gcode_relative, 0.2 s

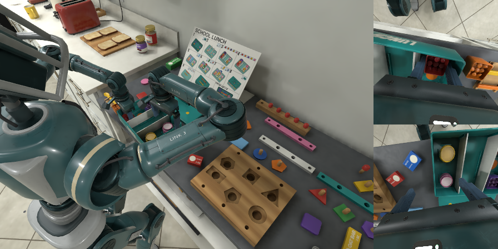R 379 -137 129, 0 1 -100, 16 99 0, 110. L 375 94 35, 0 0 -100, 34 94 0, 46. Base. Camera -56 -522 730, 56 37 -74, 52 -85 -3

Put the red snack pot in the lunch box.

T2 G91 G1 X-0.5 Y-0.3 Z-0.6 A0.1 B-0.2 C-0.4 S56.2
